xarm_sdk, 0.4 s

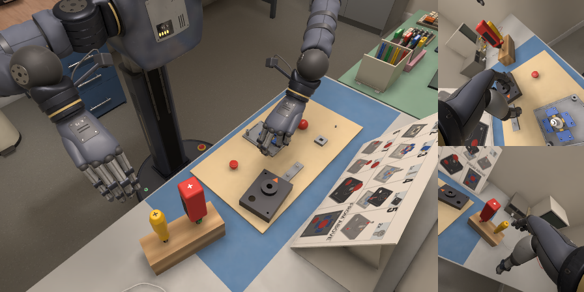R 420 -380 1111, 0 0 -100, 100 0 0, 96, tips 15 -12 123, 21 106 124, 4 106 125, -13 107 122, -28 104 102. L 520 -8 960, -1 -4 -100, -9 100 -4, 53, tips 16 -13 125, 24 -81 125, 7 -81 126, -10 -40 64, -22 -40 57. Base. Camera 819 -462 1585, -48 42 -77, 70 71 -5
right.set_servo_cartesian([420.0, -380.5, 1111.2, -180.0, 0.1, 90.0])
right.set_gripper_position(850)
right.move_thumb(15.0, -12.0, 123.1)
right.move_index(21.1, 105.7, 124.2)
right.move_middle(4.0, 106.3, 125.3)
right.move_ring(-12.5, 106.7, 121.6)
right.move_little(-28.1, 104.4, 102.2)
left.set_servo_cartesian([519.6, -8.2, 959.9, -177.5, -0.6, -175.1])
left.set_gripper_position(471)
left.move_thumb(15.5, -12.7, 124.6)
left.move_index(24.2, -80.7, 125.2)
left.move_middle(6.5, -81.1, 125.7)
left.move_ring(-9.7, -40.5, 64.3)
left.move_little(-22.0, -39.8, 56.7)
base.move(0.0, 0.0, 0.0)

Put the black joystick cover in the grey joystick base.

right.set_servo_cartesian([419.3, -380.2, 1111.4, -180.0, 0.0, 90.0])
left.set_servo_cartesian([572.6, -76.4, 942.6, -179.8, 0.2, -166.2])
left.set_gripper_position(473)
left.move_thumb(15.6, -12.6, 124.6)
left.move_index(24.2, -81.0, 125.2)
left.move_middle(6.5, -81.2, 125.7)
left.move_ring(-9.7, -40.6, 66.0)
left.move_little(-21.6, -39.7, 59.3)
base.move(-0.1, 0.0, 0.0)
